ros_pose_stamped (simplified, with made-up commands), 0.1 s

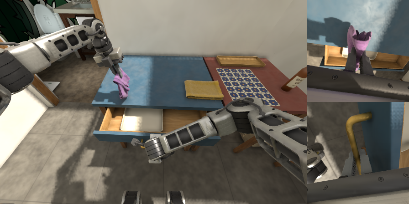R 315 -10 32, 32 -2 -95, 95 -4 32, 12. L 589 171 268, 0 -21 -98, -1 -98 21, 9. Base. Head 0 50. Camera 118 0 624, 64 0 -77, 0 -100 0
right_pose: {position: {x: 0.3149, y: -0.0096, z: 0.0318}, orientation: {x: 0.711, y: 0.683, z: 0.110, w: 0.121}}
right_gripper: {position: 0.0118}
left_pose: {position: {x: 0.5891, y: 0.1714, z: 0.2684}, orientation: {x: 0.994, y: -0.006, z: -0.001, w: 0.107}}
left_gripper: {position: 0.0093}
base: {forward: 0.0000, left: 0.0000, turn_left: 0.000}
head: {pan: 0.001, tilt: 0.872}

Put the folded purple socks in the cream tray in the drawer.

right_pose: {position: {x: 0.2613, y: -0.0069, z: 0.0292}, orientation: {x: 0.721, y: 0.685, z: 0.072, w: 0.073}}
right_gripper: {position: 0.0000}
left_pose: {position: {x: 0.5883, y: 0.1713, z: 0.2690}, orientation: {x: 0.994, y: -0.006, z: 0.000, w: 0.107}}
left_gripper: {position: 0.0059}
base: {forward: 0.0002, left: 0.0000, turn_left: 0.000}
head: {pan: 0.000, tilt: 0.871}
